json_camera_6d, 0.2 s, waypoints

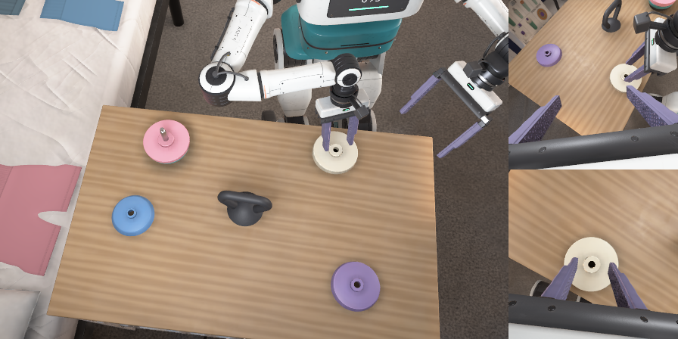R 233 -75 1279, 7 61 79, -97 24 -10, 60. L 408 -94 1104, -49 59 64, -53 -79 32, 128. Camera 1229, 0 -38 -93
{"right": {"position": [0.233, -0.075, 1.279], "rotation": [0.248, 0.758, -0.603, -0.966, 0.238, -0.098], "gripper": 0.060}, "left": {"position": [0.408, -0.094, 1.104], "rotation": [-0.693, 0.189, -0.696, -0.532, -0.785, 0.317], "gripper": 0.128}}

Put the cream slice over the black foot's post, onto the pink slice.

{"right": {"position": [0.234, -0.070, 1.290], "rotation": [0.232, 0.762, -0.605, -0.971, 0.223, -0.091], "gripper": 0.060}, "left": {"position": [0.408, -0.094, 1.104], "rotation": [-0.693, 0.189, -0.696, -0.532, -0.785, 0.317], "gripper": 0.128}}
